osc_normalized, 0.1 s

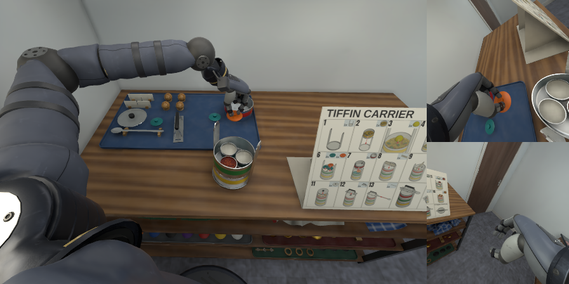R 208 -550 323, 35 -1 -94, 80 -52 30, 26, tips 15 26 124, 24 67 125, 6 67 125, -10 40 66, -21 39 59. L 561 210 161, 1 0 -100, -78 63 -1, 3, tips 15 -34 125, 16 -58 126, 7 -45 63, -10 -41 56, -22 -42 51. Head 30 49. Camera 118 39 545, 57 33 -75, 50 -87 0

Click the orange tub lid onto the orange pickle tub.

[0.000, 0.000, 0.000, 0.000, 0.000, 0.000, 0.46, 0.000, 0.000, 0.000, 0.000, 0.000, 0.000, 0.000, 0.000, 0.000, 0.000, 0.000, 0.000, 0.000, 0.000, 0.000, -0.074, -0.026, 0.052, 0.000, -0.002, -0.101, 0.99, 0.000, 0.000, 0.000, 0.000, 0.000, 0.000, 0.000, 0.000, 0.000, 0.003, -0.010, -0.005, 0.000, 0.000, 0.000, 0.000, 0.000]
